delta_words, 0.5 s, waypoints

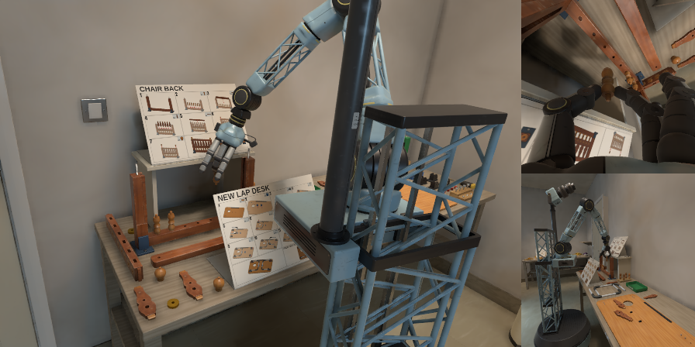R -137 453 1250, -36 93 -4, -14 -10 -99, 18, tips 0 -22 175, 30 94 176, 0 19 177, -30 95 176. Base. Camera 1469, 2 35 93, 100 -6 0

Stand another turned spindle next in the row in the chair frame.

R left 94 down 114 near 56 tipaway 2 cw 4 tipright 1 close 15t500510497i500501500m500486495r500500500
